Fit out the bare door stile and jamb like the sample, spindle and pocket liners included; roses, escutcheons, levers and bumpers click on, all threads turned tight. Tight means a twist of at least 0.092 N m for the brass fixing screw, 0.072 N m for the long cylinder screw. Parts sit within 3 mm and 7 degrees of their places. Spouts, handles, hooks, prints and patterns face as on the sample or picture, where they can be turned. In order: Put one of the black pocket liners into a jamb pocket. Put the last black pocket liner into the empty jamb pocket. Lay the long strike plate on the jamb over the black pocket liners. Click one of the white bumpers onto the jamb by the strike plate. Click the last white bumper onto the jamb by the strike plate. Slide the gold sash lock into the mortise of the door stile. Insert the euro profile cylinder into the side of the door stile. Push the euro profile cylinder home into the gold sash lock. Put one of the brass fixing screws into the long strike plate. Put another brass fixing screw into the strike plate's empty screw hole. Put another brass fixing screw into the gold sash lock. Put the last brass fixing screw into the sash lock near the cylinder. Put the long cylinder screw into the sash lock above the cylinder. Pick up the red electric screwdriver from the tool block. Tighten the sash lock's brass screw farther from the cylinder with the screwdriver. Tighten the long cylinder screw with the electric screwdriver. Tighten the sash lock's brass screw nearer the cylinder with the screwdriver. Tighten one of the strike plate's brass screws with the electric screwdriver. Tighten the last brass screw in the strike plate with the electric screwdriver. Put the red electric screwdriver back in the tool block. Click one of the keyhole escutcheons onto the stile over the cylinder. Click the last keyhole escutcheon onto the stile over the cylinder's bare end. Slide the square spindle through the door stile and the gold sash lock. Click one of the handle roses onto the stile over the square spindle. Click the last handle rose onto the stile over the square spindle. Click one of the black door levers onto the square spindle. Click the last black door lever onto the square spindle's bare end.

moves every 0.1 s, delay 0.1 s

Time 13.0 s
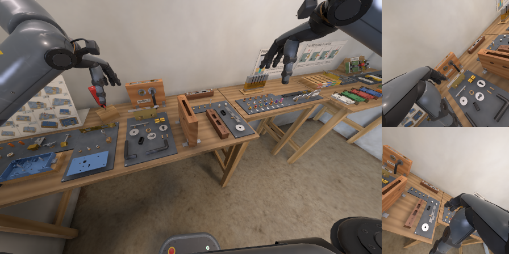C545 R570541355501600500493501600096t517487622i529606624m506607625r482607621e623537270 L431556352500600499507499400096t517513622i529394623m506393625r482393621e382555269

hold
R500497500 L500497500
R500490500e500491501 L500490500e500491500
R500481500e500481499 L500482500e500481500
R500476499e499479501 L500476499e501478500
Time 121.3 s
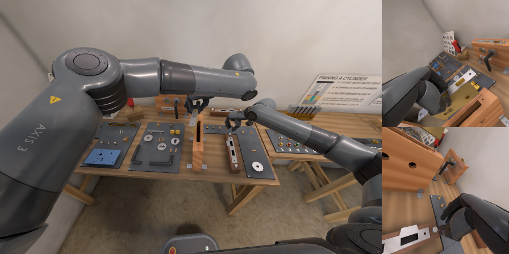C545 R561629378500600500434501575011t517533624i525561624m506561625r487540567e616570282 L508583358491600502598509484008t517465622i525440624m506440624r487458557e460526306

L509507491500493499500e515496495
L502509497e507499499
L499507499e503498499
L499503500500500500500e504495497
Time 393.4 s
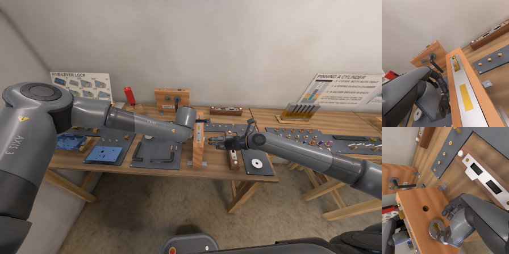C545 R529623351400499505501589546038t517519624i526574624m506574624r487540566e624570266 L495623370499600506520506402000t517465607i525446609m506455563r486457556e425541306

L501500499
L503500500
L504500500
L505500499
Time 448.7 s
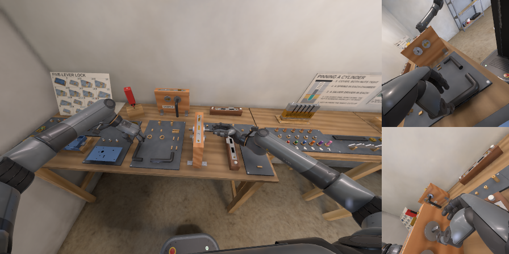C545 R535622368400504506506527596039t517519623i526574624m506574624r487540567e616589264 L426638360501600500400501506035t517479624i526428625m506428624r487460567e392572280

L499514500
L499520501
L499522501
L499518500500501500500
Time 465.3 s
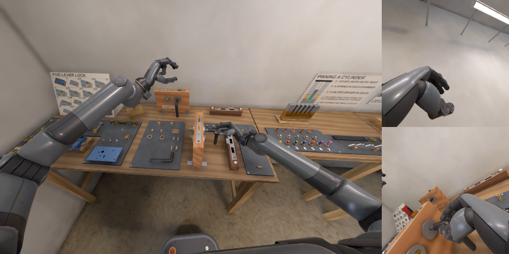C545 R536622367403523510511501599009t517533622i525559624m506559624r486542556e617590260 L483558395579533551498586448032t516478624i526429625m506429624r487460566e397574285

hold
R499499499
R497499499
R495499500
R495499501
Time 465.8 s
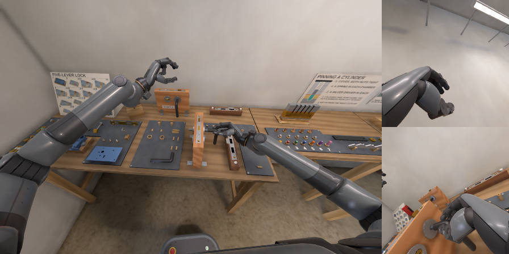C545 R535622366403523510511501599009t517533622i525559624m506559624r486542556e617589260 L483558395579533551498586448032t516478624i526429625m506429624r487460566e397574285

R495500500
R495500500
R495499500
R495499500
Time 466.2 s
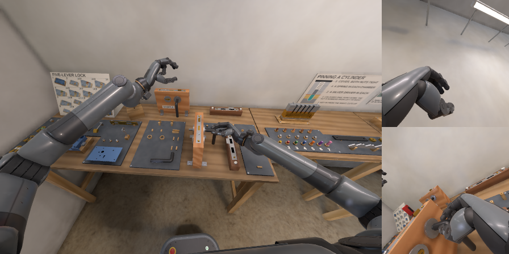C545 R533622367403523510511501599009t517533622i525559624m506559624r486542556e617588262 L483559395579533551498586448032t516478624i526429625m506429624r487460566e397574285

R496500500t505536482m500478487
hold
hold
hold
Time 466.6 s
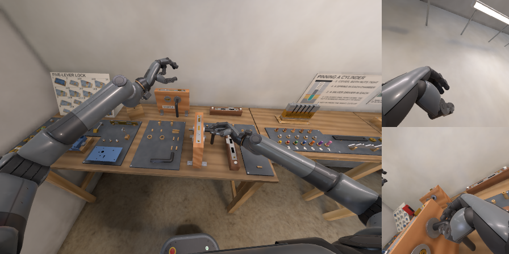C545 R531622367403523510511501599009t517533622i525559624m506558624r486542556e617587263 L483558395579533551498586448032t516478624i526429625m506429624r487460566e397574285

R498499500
R496499500
R494499500
R492500500
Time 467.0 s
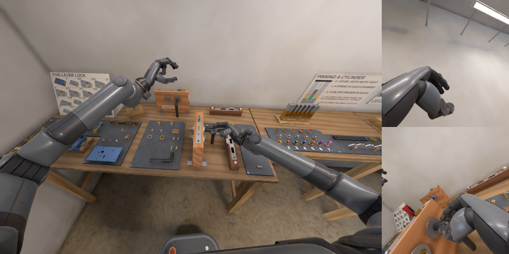C545 R531622367403523510511501599009t517533622i525558624m506558624r486542556e617587264 L483558395579533551498586449032t516478624i526429625m506429624r487460566e397574285

R490500500 L498500500
R488499500499499501500
R488499500 L496500500
R489499501500499500500 L495501500
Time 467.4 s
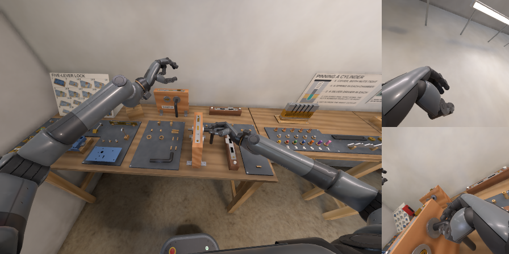C545 R529622367403523510511502599009t516533622i525558624m506558624r486542556e617585266 L482558395579533551498586449032t516478624i526429625m506429624r487460566e396574285

R488499500t506538480i498481491m500480489
L495501501
hold
R489499501t504530487i499486494m500485492
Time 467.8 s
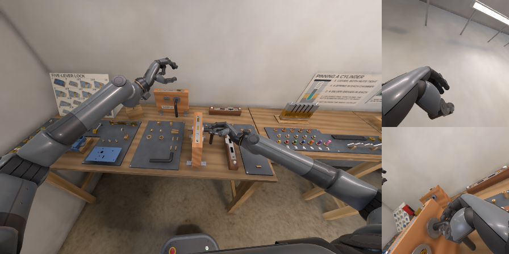C545 R529622367403523510511502599009t516533622i525558624m506558624r486542556e617585266 L482558395579533551498586449032t516478624i526429625m506429624r487460566e396574285

R494499500t501511497i500495498m500495498
R501499500t500499500i500501500m500501500
R508499500i500501500m500501500 L497500500
R517499499t500499500i500502500m500501500 L500499500
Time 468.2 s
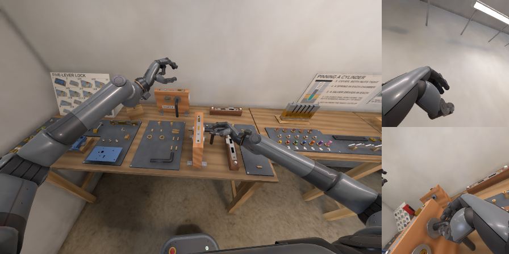C545 R531622367403523509510502599012t516531623i525559624m506560624r486542556e617587264 L482559395579533551498586448032t516478624i526429625m506429624r487460566e397574285

R528500498t500499500i500502500m500502500e500510482
R535501497500501500500t500496499i501506500m500505499r500499502 L505500500
R529500497t500493500i501509500m500510499r500499505 L505500500
R518500498i501508501m500509500r500500506
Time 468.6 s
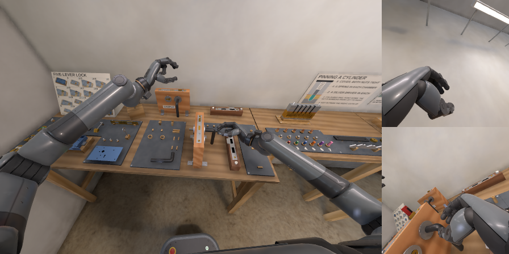C545 R542621366403523510511502599019t516528622i525563624m506564624r487542557e617591257 L483558396579533551498586448032t516478624i526429625m506429624r487460566e397574285

R508500499t501496501i501506501r500499505
R502500500r500499505 L497500500
Rr500499504 L498500499
L498500499
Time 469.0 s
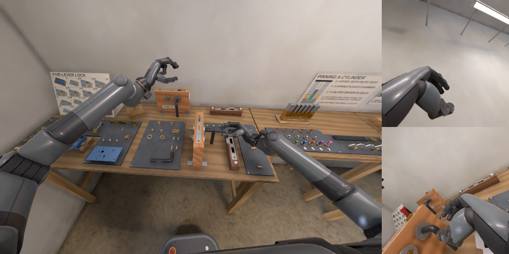C545 R546621366403523510511502599032t517523623i526570625m506571624r487541563e617592254 L483558396579533551498586448032t516478624i526429625m506429624r487460566e397574285

Rr500500502
R499500500
hold
hold
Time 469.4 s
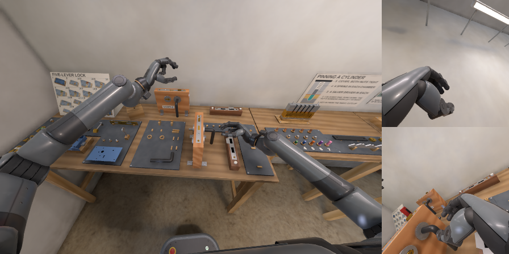C545 R546621366403523510511502599032t517522623i526571625m506571624r487541567e617592254 L483558395579533551498586449032t516478624i526429625m506429624r487460566e397574285

hold
Re493511495
Re486522491
Re481527489
Re477528490
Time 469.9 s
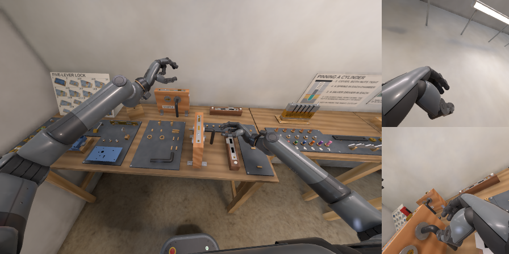C545 R546622366403523510511502599032t517522623i526571625m506571624r487541567e614597252 L483558395579533551498586448032t516478624i526429625m506429624r487460566e397574285

Re473529490
R500500500e470530492
Re466529494
Re463526496
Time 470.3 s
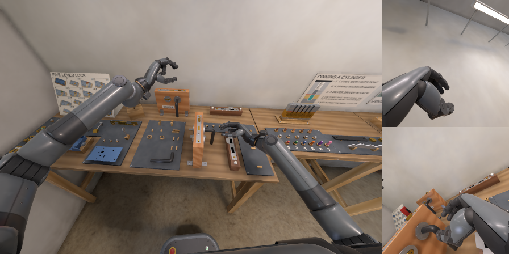C545 R546622366403523510511502599032t517522623i526571625m506571624r487541567e603609248 L483558395579533551498586448032t516478624i526429625m506429624r487460566e397574285

Re460524499
Re459521501
Re458518504
Re470511504
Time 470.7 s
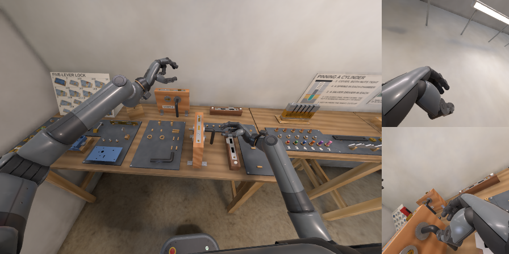C545 R546621366403523510511502599032t517522623i526571625m506571624r487541567e587619247 L483558395579533551498586448032t516478624i526429625m506429624r487460566e397574285

hold
hold
hold
R496492498500500498500t500499500i500502500m500501500 L495502500498499502500
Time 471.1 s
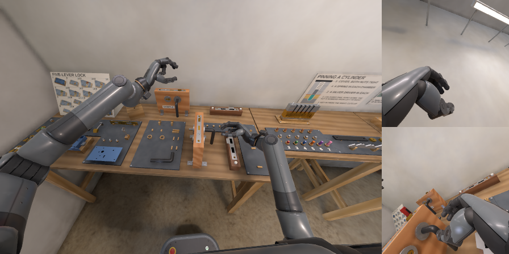C545 R546621366403523510511502599032t517522623i526571625m506571624r487541567e579622248 L483558395579533551498586448032t516478624i526429625m506429624r487460566e397574285

R491483497500499495500 L488505500496499504500
R485471496499499492500 L478507499494499507500
R481462494499499489500t500499500 L471510499492498510500
R474457492499499485500 L465512499490497513500
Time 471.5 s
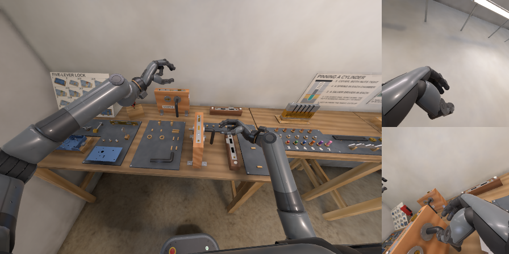C545 R543615365405530509510502599034t517522623i526573625m506572624r487541567e581621248 L478561395577540550494583444032t516478624i526429625m506429624r487460566e393566283

R468456490499499483500e505495518 L462514499489497514500
R461463488499499482500 L460515500489497514500
R455472487499499482500 L460516500488497514500
R450483485499499481500 L460515501488497514500
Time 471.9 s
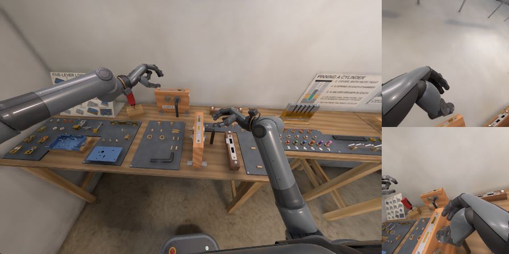C545 R532600362413549508509501600035t517521623i526573625m506572624r487541567e583619255 L464566395567558547483573433032t516478624i526429625m506429624r487460566e387546279

R447491484499499481500 L460515501488497515500
R445496484499498482500 L460516500488497515500
R445497483499498482500 L461516500488496515500
R445498483499499481500 L461517501488497514500
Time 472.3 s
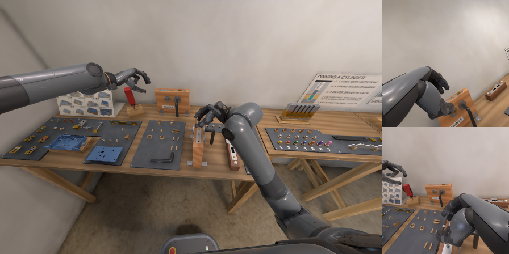C545 R511595355430571505508501600035t517521623i526573625m506572624r487541567e580616269 L446574395551578537473555421032t516478624i526429625m506429624r487460566e388531276

R445499484499499481500 L462516501488497514500
R444502484499498481500 L462517501488497515500
R445506484499498482500 L462516501489497515500
R451517484499498482500e463482527 L462517500489497514500
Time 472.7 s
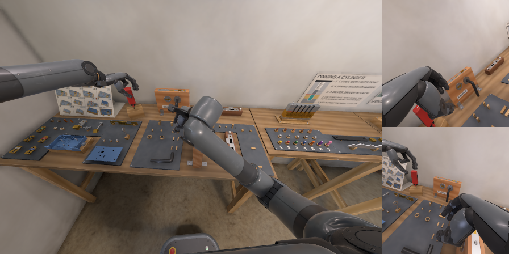C545 R485595347455589503507500600035t517521623i526573625m506572624r487541567e567610287 L427582394529593522467532411032t516478624i526429625m506429624r487460566e390526277

R457529486499499483500e475480524 L463517500489497514500
R466541490499499486500e487480520 L466515501489497513500
R476548493499499488500e493485513 L472512502491498511500
R482552494499499490500e493489509 L480509501494498508500
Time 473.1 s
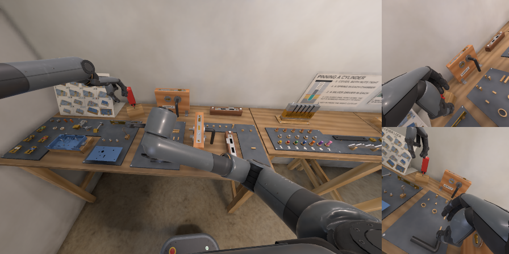C545 R468607342479598501505500600035t517521623i526573625m506572624r487541567e556601298 L410589394509599507467510406032t516478624i526429625m506429624r487460566e394526281

R483551494499499491500e490491507 L486506500496499506500
R484547495499499491500e486496503 L493502499
R487541496499499492500e484501498 L498501499499500501500
R490529497499499495500 L500500500
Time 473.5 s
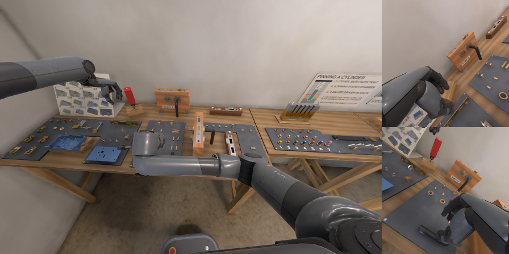C545 R461629339494600500504500600035t517521623i526573625m506572624r487541567e550597300 L403592394501600500468500405032t516478624i526429625m506429624r487460566e395527284

R495517498500500497500
R498509499
R499504499
R499502499
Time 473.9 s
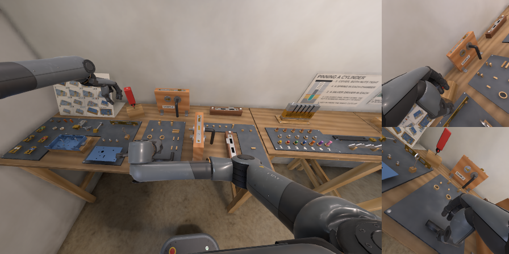C545 R458638339500600499504501600035t517521623i526573625m506572624r487541567e546598299 L403592394501600500468500405032t516478624i526429625m506429624r487460566e396527284

hold
hold
hold
hold
R501506500
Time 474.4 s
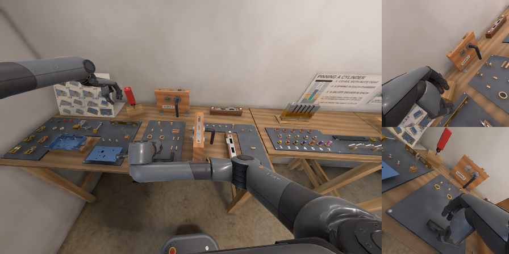C545 R458638338500600499504501600035t517521623i526573625m506572624r487541567e546598299 L403592394501600500468500405032t516478624i526429625m506429624r487460566e396527284

R501514500
R501520500500500499500
R500521500
R500517500
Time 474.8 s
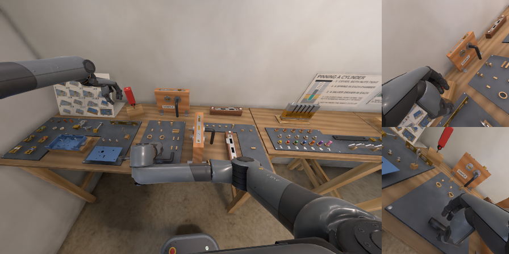C545 R458642339500600499504501600035t517521623i526573625m506572624r487541567e546600298 L403592394501600500468500405032t516478624i526429625m506429624r487460566e396527284

R500512500
R500507500
hold
R500501499
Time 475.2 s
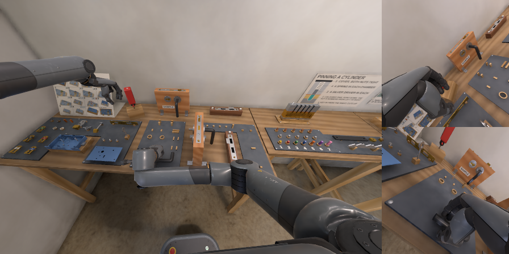C545 R458649339501600499504501600035t517521623i526573625m506572624r487541567e546601297 L403592394501600500468500405032t516478624i526429625m506429624r487460566e396527284

Rt500502500i500497500m500498500
Rt500504500i500495500m500496500
Rm500496500
Rt500504500i499494500m500496500
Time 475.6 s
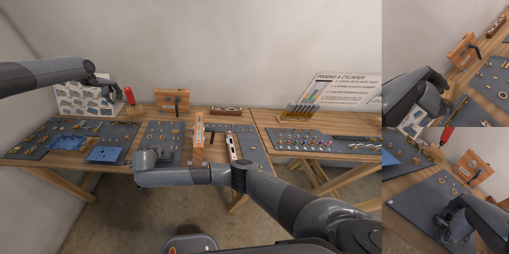C545 R458649339500600500504500600032t517523623i526572625m506571624r487541567e546601297 L403592394501600500468500405032t516478624i526429625m506429624r487460566e396527284

Rt500504500i499494500m500496500
Ri499494499m500496500
Rt500503500i499493499m500496500
Rt500503500i499494499m500495500
